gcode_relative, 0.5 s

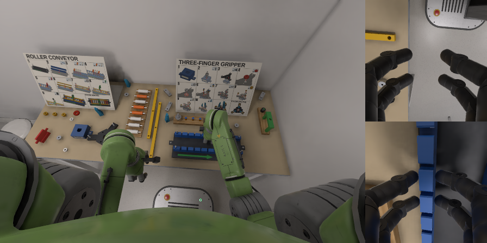R 431 -100 41, 18 0 -98, -98 -2 -18, 20, tips 19 -17 146, 18 19 146, -18 19 147, -18 -17 146. L 216 180 161, 0 0 -100, -100 -6 0, 33, tips 18 25 146, 18 -25 147, -18 -25 147, -18 25 147. Base. Camera 95 5 806, 47 4 -88, 8 -100 0

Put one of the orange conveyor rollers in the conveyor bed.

T1 G91 G1 X0.4 Y-1.8 Z21.4 A0.0 B0.3 C0.0 S22.2
T1 M100 (thumb) 0.0 -1.4 0.0
T1 M100 (index) 0.0 -0.7 0.7
T1 M100 (ring) 0.0 -1.6 0.8
T2 G91 G1 X0.0 Y0.0 Z0.0 A0.0 B0.0 C0.0 S33.3
